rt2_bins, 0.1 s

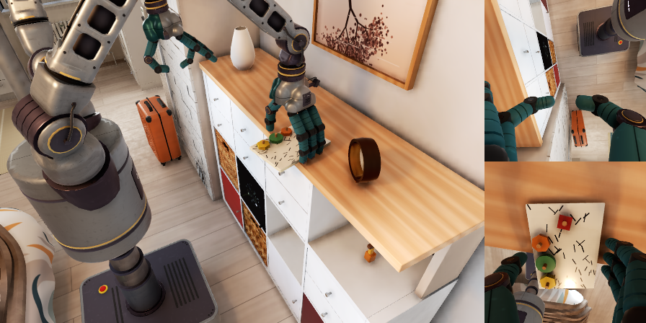R 707 -231 1169, 0 0 -100, 18 -98 0, 185, tips 0 -108 232, 37 105 235, 0 106 235, -37 106 234. L 462 281 1300, 7 -1 -100, -99 14 -7, 44, tips 0 37 208, 37 -164 207, 0 -35 211, -37 -164 207. Camera 205 -1015 1834, 29 72 -64, 90 -43 -7

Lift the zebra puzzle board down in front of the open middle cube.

0 126 128 138 128 128 128 21 128 128 128 128 128 128 128 128 128 128 128 128 128 128 128 128 128 128 199 128 128 128 128 128 128 128 128 128 128 128 128
